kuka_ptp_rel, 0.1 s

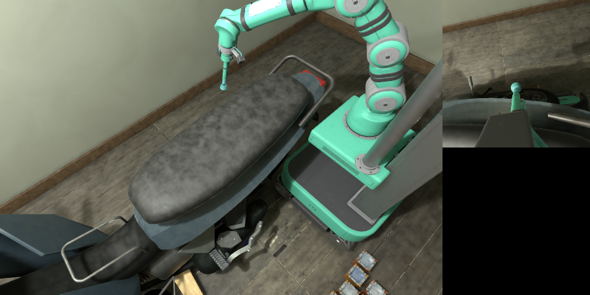R joints -34 22 11 84 -19 65 16, 573 338 712, 12 6 -99, 1 -100 -6, 40. Torso joints 274. Camera -103 857 1538, 45 -31 -84, -64 -76 -6

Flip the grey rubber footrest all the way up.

PTP_REL {A1 -1.40, A2 -1.41, A3 -0.71, A4 -0.03, A5 -0.80, A6 1.10, A7 1.20}
